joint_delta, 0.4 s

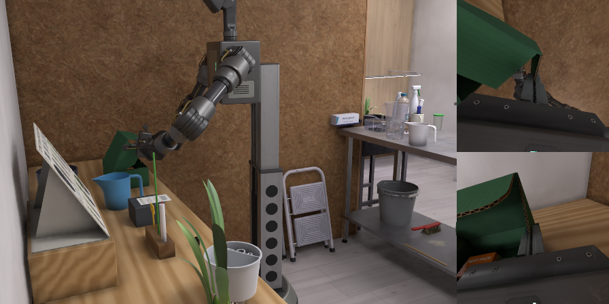R joints 25 32 -84 94 58 -22 36, 569 -177 133, 97 19 -12, 19 -98 -1, 2. L joints 49 39 -96 95 14 25 -51, 493 34 214, 20 -98 0, -24 -5 97, 2. Torso joints 933. Base. Camera 500 2040 624, -20 -95 -23, -98 21 -2

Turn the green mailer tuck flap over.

R500500500502500497499498 L503487476467528516352498 B500500500
